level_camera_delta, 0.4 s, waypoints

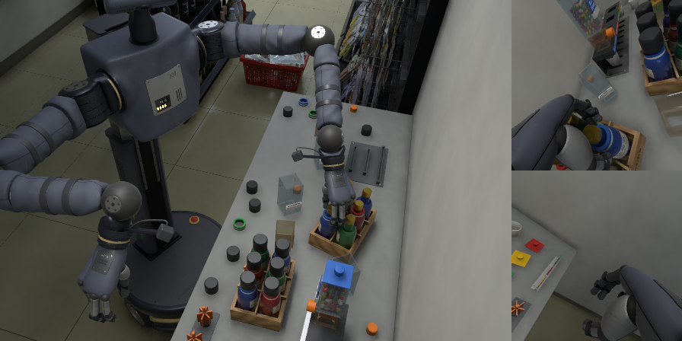R -264 836 463, 0 100 0, -36 0 -93, 38, tips 15 20 125, 23 74 125, 6 74 125, -10 40 66, -22 39 60. L 233 996 842, 0 100 0, -27 0 96, 50, tips 15 -14 124, 24 -79 125, 7 -79 125, -10 -41 60, -22 -40 54. Base. Camera 1927, 1 70 71, 100 -2 0

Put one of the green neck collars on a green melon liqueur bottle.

R500500500500500500499t500500500i500500500m500500500r500500500l500500500 L501462511500491500502t500501500i499499500m500500500r500501504l500501504 B500500500
